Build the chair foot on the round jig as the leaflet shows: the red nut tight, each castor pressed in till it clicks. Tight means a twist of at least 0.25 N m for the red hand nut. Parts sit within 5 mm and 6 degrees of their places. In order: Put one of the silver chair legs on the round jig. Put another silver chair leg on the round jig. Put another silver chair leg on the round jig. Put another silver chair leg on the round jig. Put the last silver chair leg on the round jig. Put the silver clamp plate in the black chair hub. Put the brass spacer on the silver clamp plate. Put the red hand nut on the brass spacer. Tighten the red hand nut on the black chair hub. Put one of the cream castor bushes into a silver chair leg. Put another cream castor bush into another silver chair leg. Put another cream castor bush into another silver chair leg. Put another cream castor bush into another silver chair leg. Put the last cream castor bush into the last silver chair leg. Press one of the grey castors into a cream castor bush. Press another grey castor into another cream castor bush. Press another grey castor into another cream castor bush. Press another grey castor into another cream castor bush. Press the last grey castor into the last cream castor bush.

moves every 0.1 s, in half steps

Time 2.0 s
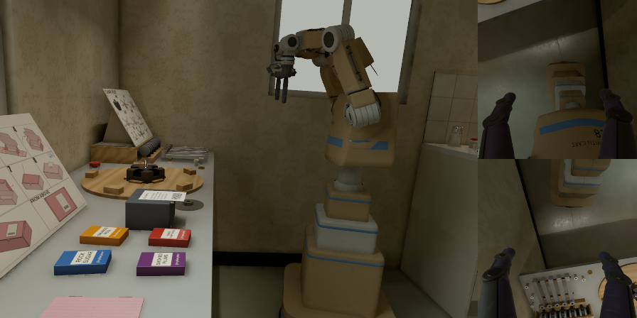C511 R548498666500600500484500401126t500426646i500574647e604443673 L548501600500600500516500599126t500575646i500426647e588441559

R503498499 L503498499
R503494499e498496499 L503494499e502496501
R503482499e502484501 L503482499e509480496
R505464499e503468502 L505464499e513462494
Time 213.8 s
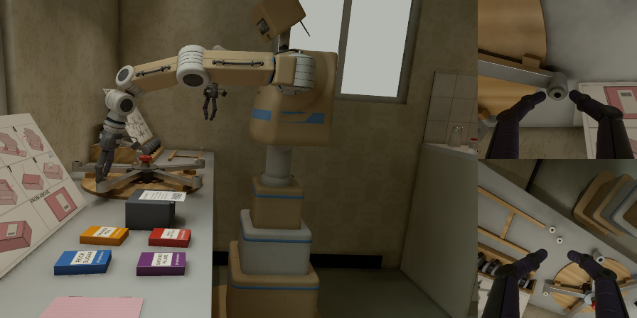C511 R464528646494600496556500417030t500477646i500523646e506454686 L398567488475597501507503400035t500526646i500475646e468483478

R496522491t500497500i500503500 L508466498500504500500
R487550483501500498500 L513432494500508500500
R476570473502500497500 L530408485501516498500
R469582466504500498500 L549402475501526498500
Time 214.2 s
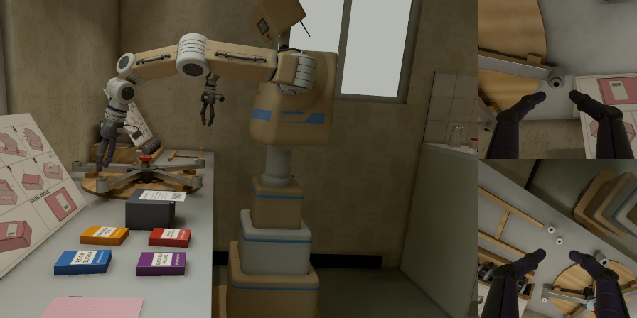C511 R461537643496600496556499417035t500474646i500526646e500455683 L400556487475597502502503400035t500526646i500475646e469474471

R466590459504498498500 L572406463501534498500e541418401
R466592462504498498500e419540456 L590420455501538498500e554428397
R474592469502500497500e433560468 L600436451501540498500
R481590477501500498500e445562471 L606448448501542498500
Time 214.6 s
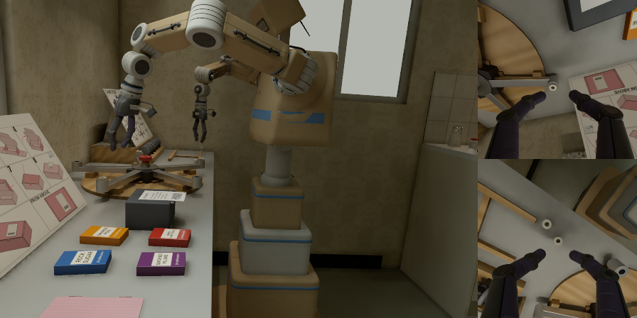C511 R454557636500600499556499417036t500474646i500526646e484463674 L417539479476597508475502403035t500526646i500475646e481458448

R490572485e465546480 L608458449501542498500
R495552493502500501500e478538490 L612466446501542498500
R499528497 L614472446502542501500
R503508499 L612476445502540501500
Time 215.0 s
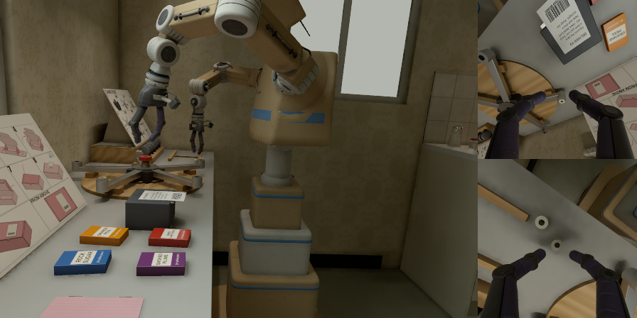C511 R452569634501600500556500417036t500474646i500526646e478471671 L439532468478596516448502415035t500526646i500475646e500456428

L614480446502540501500
L614484446502540501500
L612486446502536501500
L604488451502532501500
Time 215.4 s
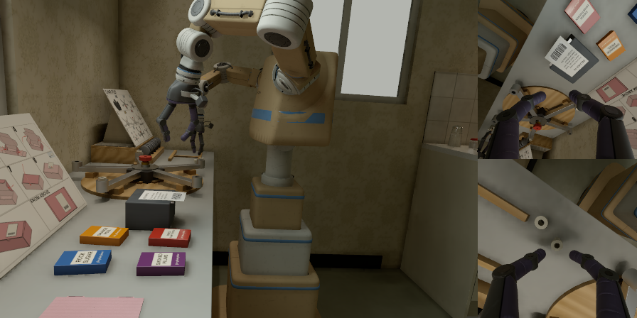C511 R452569634501600500556500417036t500474646i500526646e478471671 L462529457480595523427501432035t500526646i500475646e523464415

L581492463500524500500e568532479
L556494475500516500500e552508490
L539494483500510500500e536498498
L522496494
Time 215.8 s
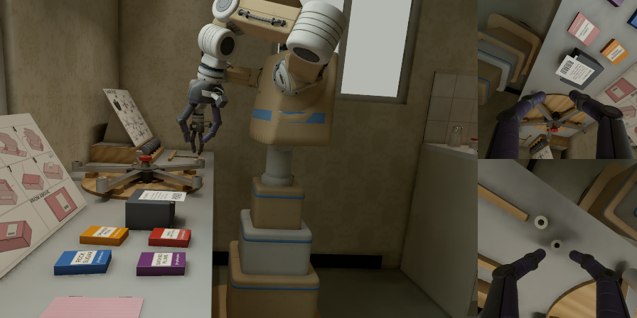C511 R452569634500600500556500417036t500474646i500526646e478471671 L475528451481595526418500442035t500526646i500475646e536469411

hold
hold
hold
hold
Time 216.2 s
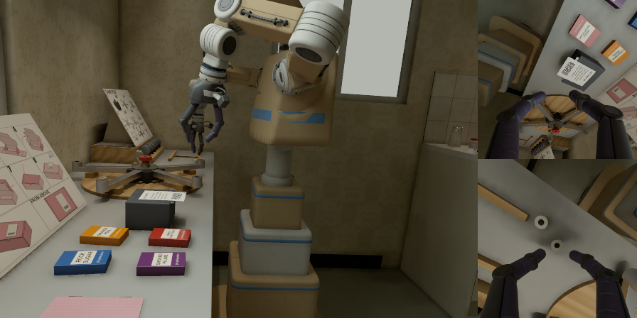C511 R452569634500600500556500417036t500474646i500526646e478471671 L476528450482595526418500442035t500526646i500475646e536469411

hold
R501498503 L501498503
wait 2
L503496502
hold
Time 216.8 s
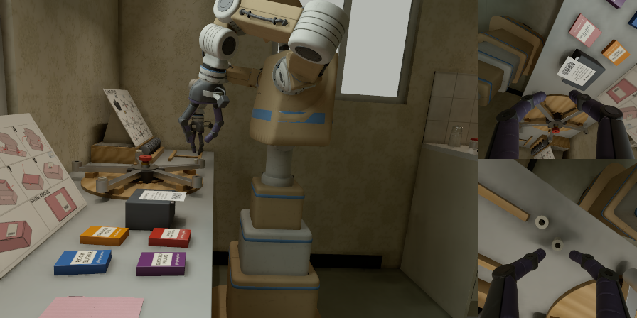C511 R452569634500600500556500417036t500474646i500526646e478471671 L476528451482595526418500442035t500526646i500475646e536469411

R502500501
R502516501
R503536502e494536499
R503544502
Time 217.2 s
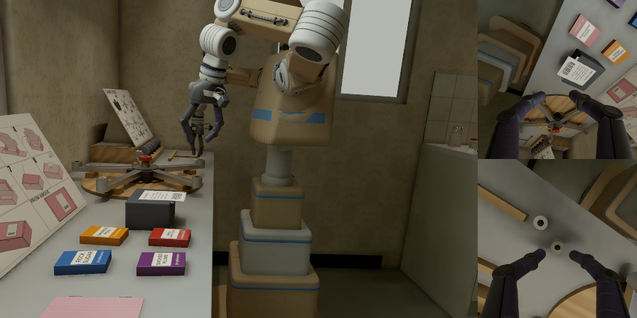C511 R452573634501600500556500417036t500474646i500526646e478474671 L476528451482595526418500442035t500526646i500475646e536468411

R503540502
R502526501499500502500
hold
hold
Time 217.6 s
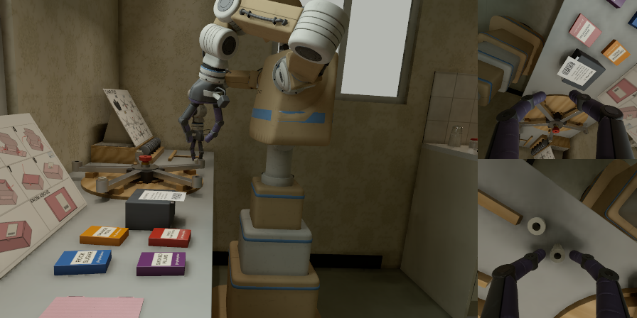C511 R452579634500600500556500417036t500474646i500526646e477479671 L476528451482595526418500442035t500526646i500475646e536468411

Rt500504500i500497500
R502498501t500512500i500489500
Rt500511500i500489500
Rt500503499i500496499
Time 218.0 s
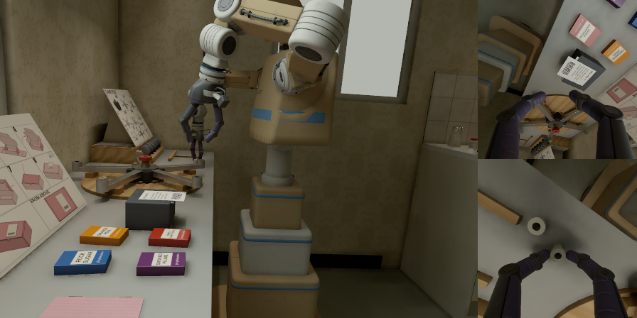C511 R452579634500600500556500417020t500483646i500519647e477479671 L476528451482595526418500442035t500526646i500475646e536468411

Rt500505498i500491497
Rt500509496i500487495
Ri500488496
hold
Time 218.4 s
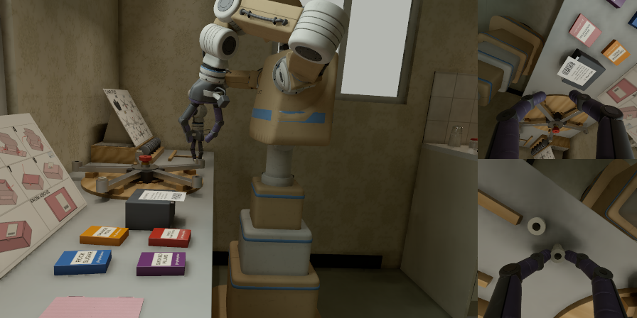C511 R452579634500600500556500417018t500483645i500518646e477479671 L476528451482595526418500442035t500526646i500475646e536468411

hold
R503464495
R506428485
R514412455
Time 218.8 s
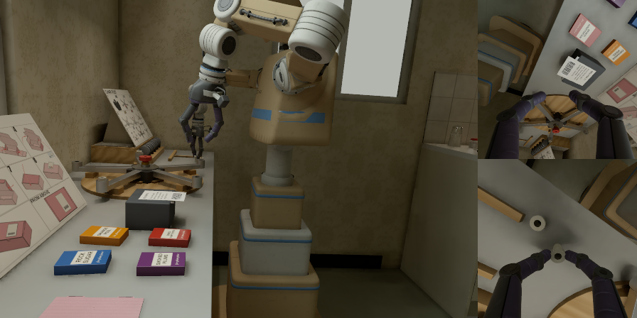C511 R452572633500600500556500417018t500483645i500518646e478475672 L476528451482595526418500442035t500526646i500475646e536468411

R520412421
R524430394499500497500
R528454382e450464414
R531476375e447478400
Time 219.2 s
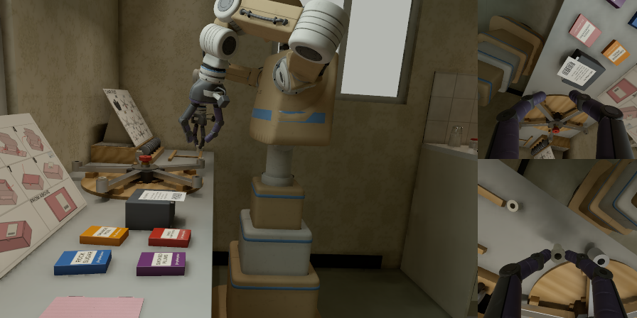C511 R457558613500600500556500417018t500483645i500518646e471466660 L476528451482595526418500442035t500526646i500475646e536468411

R532494380e451492396
R526510407e464506415
R517520438497500498500e478516441
R509516468
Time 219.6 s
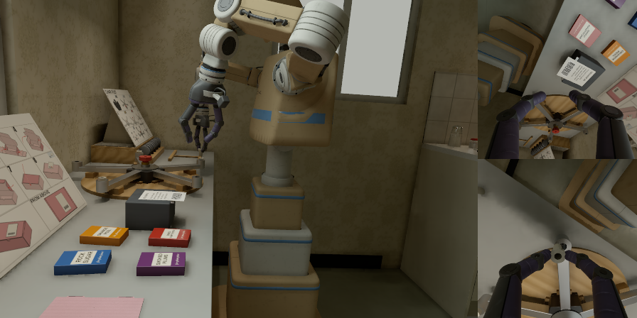C511 R462559593501600500556499417018t500483645i500518646e463467641 L476528450482595526418500442035t500526646i500475646e536468411

hold
hold
R503498502
hold
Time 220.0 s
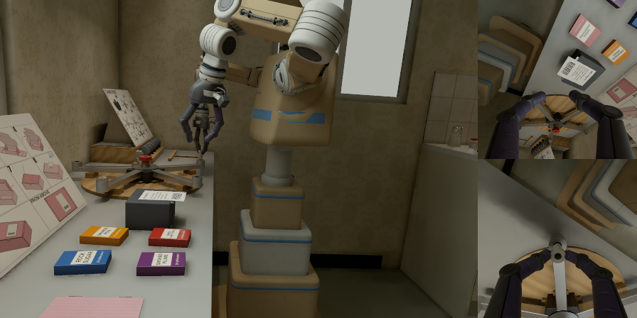C511 R462560591501600499556498417018t500483645i500518646e462467640 L476528451482595526418500442035t500526646i500475646e536468411

R502504501
R501508503
R502512504
R503512502
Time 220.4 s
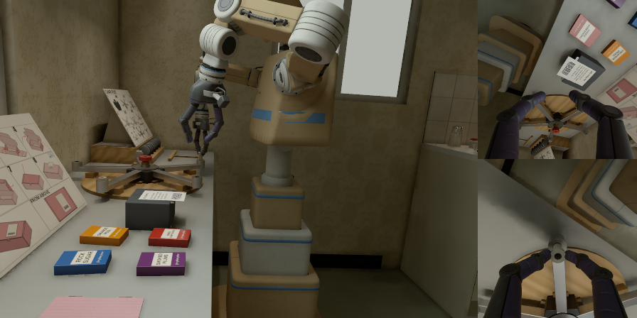C511 R462562591501600499556498417018t500483645i500518646e462469640 L476528451482595526418500442035t500526646i500475646e536469411

R502508501
hold
hold
hold
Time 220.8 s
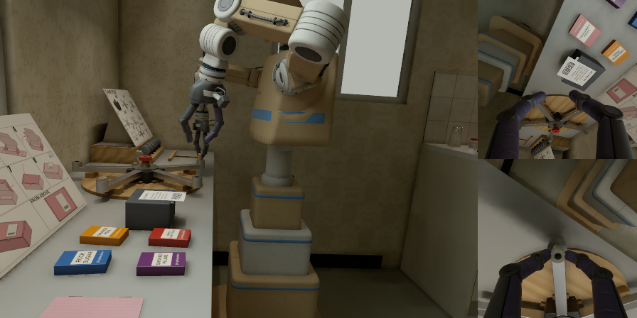C511 R462564591501600499556498417018t500483645i500518646e462470640 L476528451482595526418500442035t500526646i500475646e536469411

R502514504
R501528503t500506498i500491497
R502522501t500502499i500497499
Rt500499500i500501500
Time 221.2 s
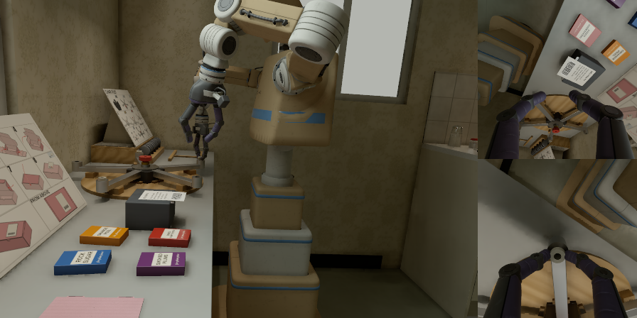C511 R462567591501600499556498417018t500482646i500517645e461473639 L476528451482595526418500442035t500526646i500475646e536468411

Rt500497500i500504501
Rt500496500i500506501
Rt500493500i500510502
Rt500492500i500512502
